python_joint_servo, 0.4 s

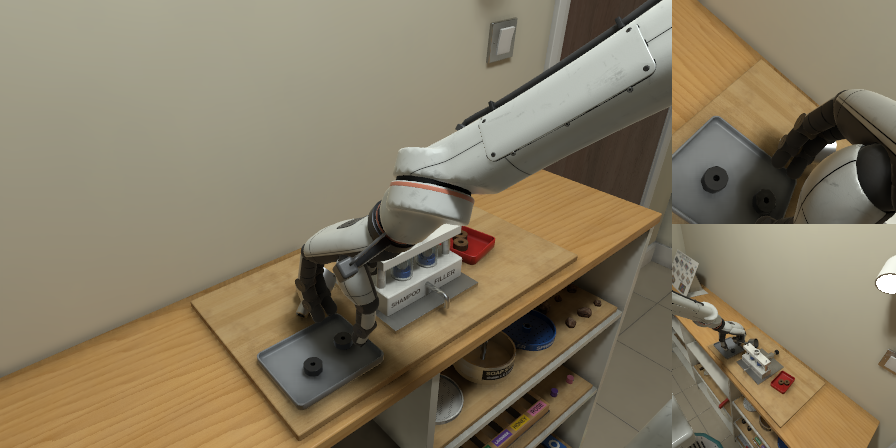R joints -24 -2 132 -47 21 50, 525 182 71, 1 -1 -100, 100 9 1, 54, tips 21 29 177, 33 104 178, 9 104 178, -14 57 93, -30 56 84. Torso joints 504. Base. Camera 63 507 577, 70 -49 -52, -59 -81 -4
arm.servo_j([-0.427, -0.034, 2.311, -0.822, 0.370, 0.872])
arm.gripper.move(0.054)
arm.move_thumb(0.021, 0.029, 0.177)
arm.move_index(0.033, 0.104, 0.178)
arm.move_middle(0.009, 0.104, 0.178)
arm.move_ring(-0.014, 0.057, 0.093)
arm.move_little(-0.030, 0.056, 0.084)
torso.move(0.504)
base.move(0.000, 0.000, 0.000)

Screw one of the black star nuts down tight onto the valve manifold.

arm.servo_j([-0.425, -0.029, 2.319, -0.844, 0.353, 0.908])
arm.move_ring(-0.014, 0.057, 0.094)
